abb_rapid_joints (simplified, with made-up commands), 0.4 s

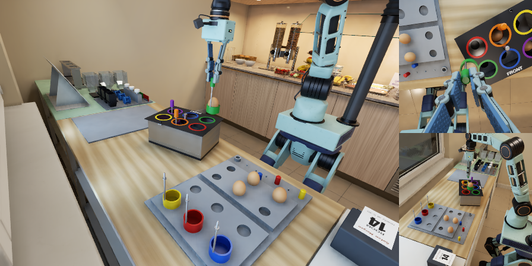R joints -15 20 -53 86 17 81 -48, 460 -204 344, 1 0 -100, 16 -99 0, 17. Torso joints 294. Base. Camera 992 341 491, -59 -67 -45, -77 64 7
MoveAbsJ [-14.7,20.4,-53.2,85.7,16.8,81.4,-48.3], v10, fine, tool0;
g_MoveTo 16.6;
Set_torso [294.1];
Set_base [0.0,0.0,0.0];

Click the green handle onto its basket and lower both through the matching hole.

MoveAbsJ [-8.3,21.1,-54.8,86.3,17.4,81.2,-58.8], v200, fine, tool0;
g_MoveTo 0.2;
